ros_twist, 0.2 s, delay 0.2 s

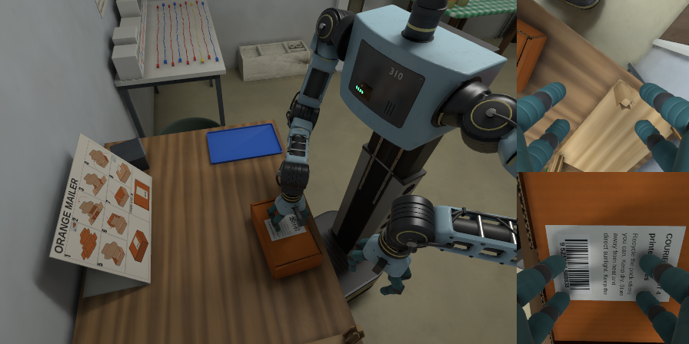R 366 29 92, 1 0 -100, 98 -18 1, 60, tips 19 -38 131, 19 38 131, -19 38 131, -19 -38 131. L 332 309 249, -1 0 -100, -34 94 0, 60, tips 19 38 131, 19 -38 131, -19 -38 131, -19 37 131. Base. Camera 680 408 897, -31 -57 -76, -88 48 0

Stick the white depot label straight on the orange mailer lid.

right_twist: {linear: {x: -0.002, y: 0.009, z: -0.034}, angular: {x: 0.00, y: 0.00, z: 0.00}}
right_gripper: {position: 0.060}
right_thumb: {thumb_x: 0.000, thumb_y: 0.000, thumb_z: 0.000}
right_index: {index_x: 0.000, index_y: 0.000, index_z: 0.000}
right_middle: {middle_x: 0.000, middle_y: 0.000, middle_z: 0.000}
right_ring: {ring_x: 0.000, ring_y: 0.000, ring_z: 0.000}
left_twist: {linear: {x: -0.002, y: 0.001, z: 0.001}, angular: {x: 0.00, y: 0.00, z: 0.00}}
left_gripper: {position: 0.060}
left_thumb: {thumb_x: 0.000, thumb_y: 0.000, thumb_z: 0.000}
left_index: {index_x: 0.000, index_y: 0.000, index_z: 0.000}
left_middle: {middle_x: 0.000, middle_y: 0.000, middle_z: 0.000}
left_ring: {ring_x: 0.000, ring_y: 0.000, ring_z: 0.000}
cmd_vel: {linear: {x: 0.000, y: 0.000}, angular: {z: 0.00}}
